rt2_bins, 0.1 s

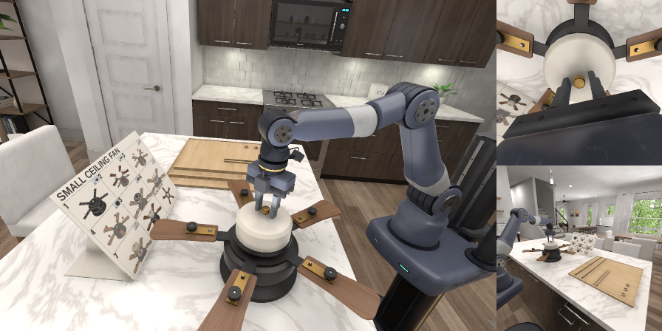R 626 -35 214, 0 -1 -100, -56 83 0, 36. Base. Camera 858 424 614, -31 -82 -47, -95 31 7

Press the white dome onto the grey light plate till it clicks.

0 128 128 131 128 128 128 172 128 128 128
